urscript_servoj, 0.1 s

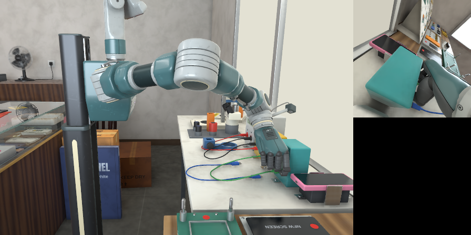R joints 107 46 -124 98 -110 92 -35, 564 -301 34, 14 -1 -99, 0 -100 1, 6, tips 14 32 106, 19 61 108, 7 45 63, -10 43 55, -22 42 50. Torso joints 583. Base. Camera 233 -969 358, 5 97 -22, 100 -5 1
servoj([1.8702, 0.7944, -2.1649, 1.7093, -1.9259, 1.6056, -0.6029])
rq_move(240)
set_thumb([0.014, 0.032, 0.106])
set_index([0.019, 0.061, 0.108])
set_middle([0.007, 0.045, 0.063])
set_ring([-0.010, 0.043, 0.055])
set_little([-0.022, 0.042, 0.050])
set_torso([0.583])
set_base([0.000, 0.000, 0.0000])

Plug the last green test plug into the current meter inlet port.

servoj([1.8696, 0.7947, -2.1648, 1.7078, -1.9249, 1.6049, -0.6038])
rq_move(232)
set_thumb([0.014, 0.030, 0.106])
set_index([0.018, 0.062, 0.107])
set_ring([-0.010, 0.043, 0.056])
set_little([-0.021, 0.042, 0.051])
set_base([0.000, 0.000, -0.0002])
